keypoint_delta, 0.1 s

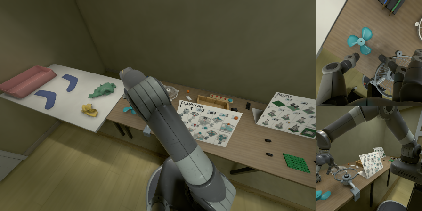R -202 666 586, -8 97 21, 96 2 27, 54, tips 0 -40 176, 30 123 159, 0 37 178, -30 120 161. Base. Camera 851, 0 79 61, 100 0 0

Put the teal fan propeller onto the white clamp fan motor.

R490501503497501492497496518t500500500i500502498m500500500r500505496 B500500500
